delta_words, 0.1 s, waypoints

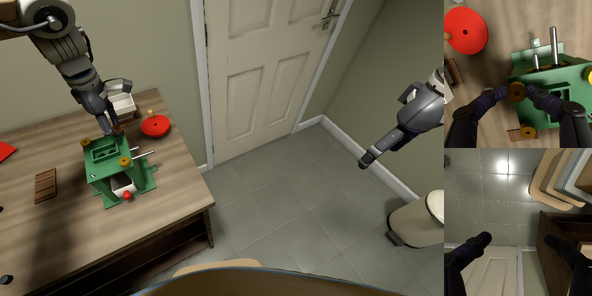R 300 315 219, 0 100 0, -89 0 -46, 69, tips 0 -43 146, 0 42 147. L -284 405 364, -1 100 2, 30 2 -95, 17, tips 0 16 145, 0 -18 146. Base. Camera 571, 0 80 60, 100 0 0

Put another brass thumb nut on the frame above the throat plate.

R left 1 tipaway 0 open 1t500500501i500500500 L left 1 down 7 tipaway 0 close 14t500472485i500543472 B500500500
